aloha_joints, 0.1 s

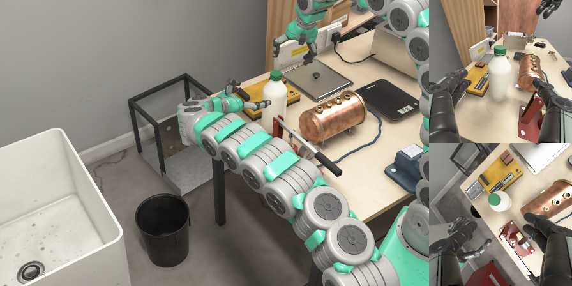R joints 26 6 -3 20 7 20 123, 625 -452 343, 31 -13 -94, -82 -54 -20, 80, tips 0 -49 145, 12 48 146, -12 47 147. L joints -31 23 9 11 71 25 -20, 703 -342 229, -11 -95 -29, -99 12 -1, 112, tips 0 65 145, 12 -64 147, -12 -64 146. Camera 28 722 1176, 46 -58 -68, -81 -59 -4
[-0.547, 0.398, 0.159, 0.190, 1.241, 0.432, -0.353, 0.89, 0.000, 0.065, 0.145, 0.012, -0.064, 0.147, -0.012, -0.064, 0.146, 0.462, 0.112, -0.057, 0.350, 0.127, 0.354, 2.142, 0.63, 0.000, -0.049, 0.145, 0.012, 0.048, 0.146, -0.012, 0.047, 0.147]

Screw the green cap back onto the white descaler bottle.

done
